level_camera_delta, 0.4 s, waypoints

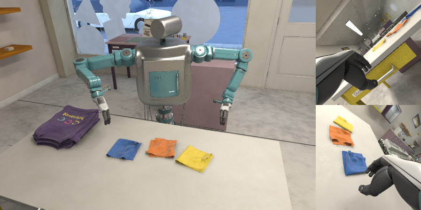R -320 681 1090, 0 100 0, 44 0 -90, 40, tips 15 19 124, 22 74 125, 4 74 125. L 381 815 1223, -17 85 -50, 26 53 81, 39, tips 15 -21 124, 21 -75 125, 4 -75 125. Base. Camera 1618, -2 48 88, 100 4 0

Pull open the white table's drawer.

R500499499500500500501t500500500i500500500m500498500 L508516500494503502501t500501500i500500500m500500500 B500500500
